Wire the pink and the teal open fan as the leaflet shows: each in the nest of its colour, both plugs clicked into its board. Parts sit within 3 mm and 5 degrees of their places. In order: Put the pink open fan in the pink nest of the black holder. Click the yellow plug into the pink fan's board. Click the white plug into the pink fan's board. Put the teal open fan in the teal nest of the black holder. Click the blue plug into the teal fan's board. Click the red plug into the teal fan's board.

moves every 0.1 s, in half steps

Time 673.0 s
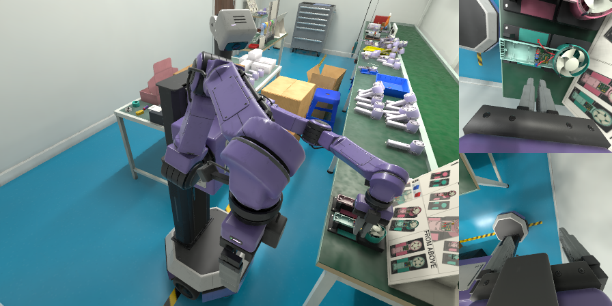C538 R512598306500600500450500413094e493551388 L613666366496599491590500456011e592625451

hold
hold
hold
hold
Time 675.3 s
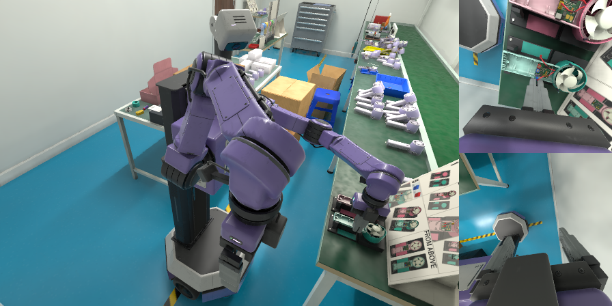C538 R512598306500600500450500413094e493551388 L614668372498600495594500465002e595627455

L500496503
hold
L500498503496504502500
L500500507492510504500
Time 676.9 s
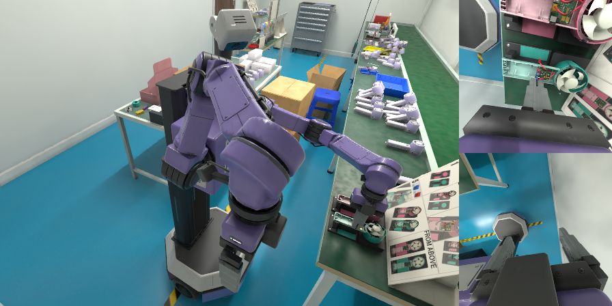C538 R512598306500600500450500413094e493551388 L615668374493599486590500456002e598630461

L506498512493502503500
L506500512
L504502508496502502500
L502504501
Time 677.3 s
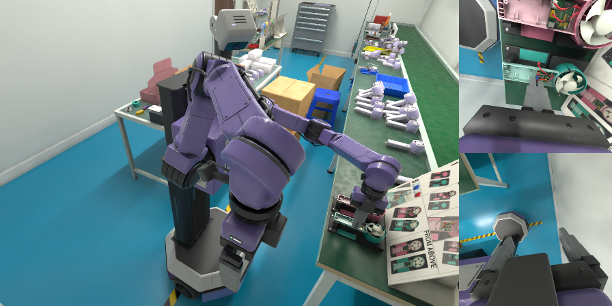C538 R512598307500600500450500413094e493551388 L615668376492598483589500455002e599632464

L500506500499500502500
L500506500
L502508501
L502508501
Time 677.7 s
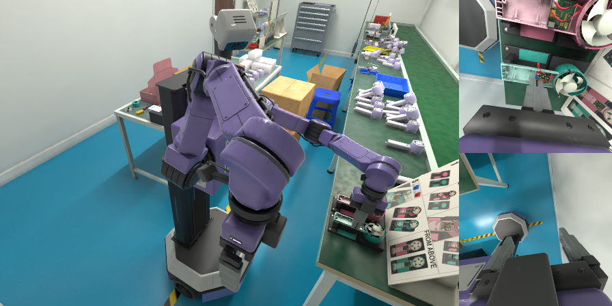C538 R512598306500600500450500413094e493551388 L616669376491598483589500455002e599632464

L500508500
L500508500
hold
L500508500
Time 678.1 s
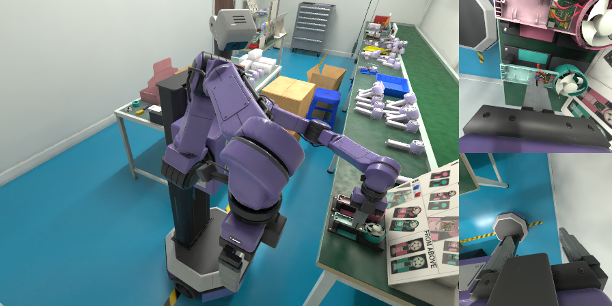C538 R511598306500600500450500413094e493551388 L616670375492598483589500455002e599632464

hold
hold
L500502500
L500498500
L500496500
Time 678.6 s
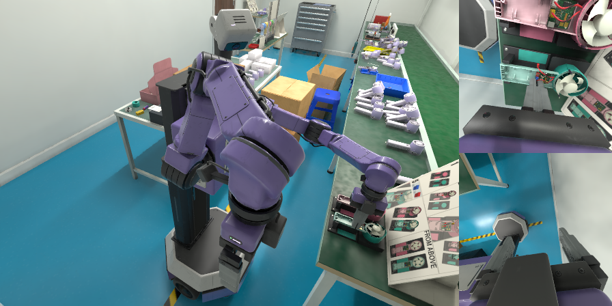C538 R512598306500600500450500413094e493551388 L616670375491598483589500455002e599632464

L500494500
hold
hold
hold
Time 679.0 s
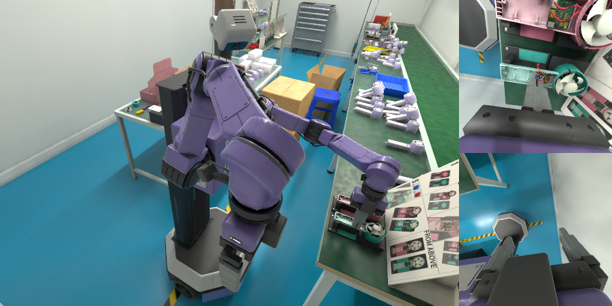C538 R512598306500600500450500413094e493551388 L616669375491598483589500455002e599632464

hold
L500502500
L499504502500500500514
L499506502500500500506
L500504500
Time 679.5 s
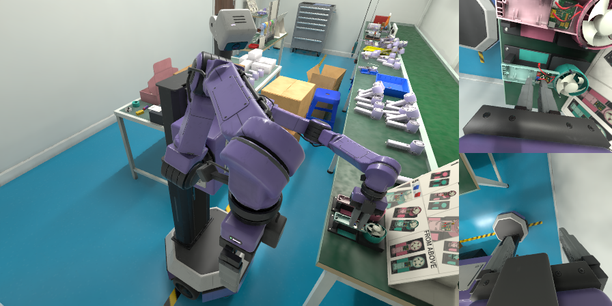C538 R511598306500600500450500413094e493551388 L615670376491598483589500455006e599632464

L500500497
L496492492500502500500
L494476491500506500500
L493464493501516498500
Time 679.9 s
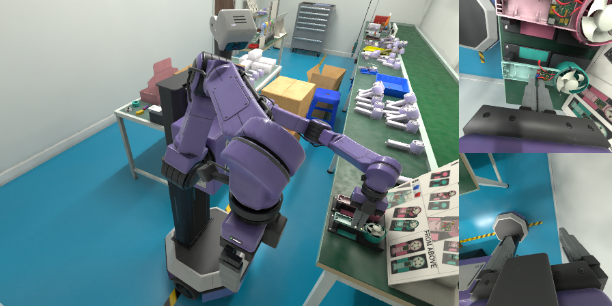C538 R512598306500600500450500413094e493551388 L615668375491598483589500454006e598632463

L494468498501540498500
L493480507501564498500
L495494514501584498500
L496500517501592498500
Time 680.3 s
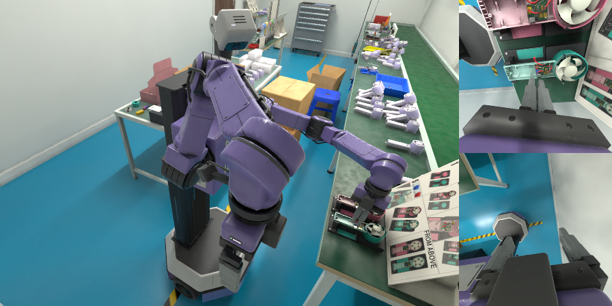C538 R512598306500600500450500413094e493551388 L614665375487598487568500426006e598627462

L499500519501594498500
L499500519501596498500
L501500520500596500500
L501500520500596500500
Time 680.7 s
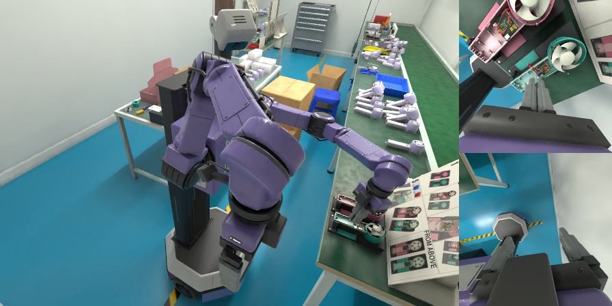C538 R512598306500600500450500413094e493551388 L614665379483598496520500402006e598622460

L502500521501596498500
L505500521500596497500
L505500521500598497500
L508502520501596498500
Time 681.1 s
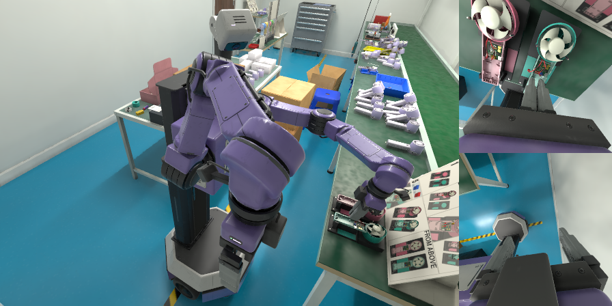C538 R512598306500600500450500413094e493551388 L615665382484599505467499406006e597617459

L509500519501596498500
L509500519500596500503e497486498
L510500517498598499500
L512502518498598499500
